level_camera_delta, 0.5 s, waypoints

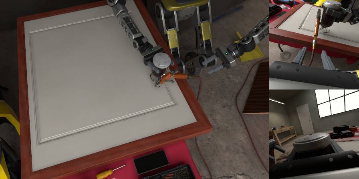R 127 814 683, 54 -10 -84, -84 -1 -54, 75. L 352 881 731, -83 50 -26, -30 0 95, 50. Camera 992, -1 83 56, 100 1 0

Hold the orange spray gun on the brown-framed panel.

R500497501500500499490 L500500500
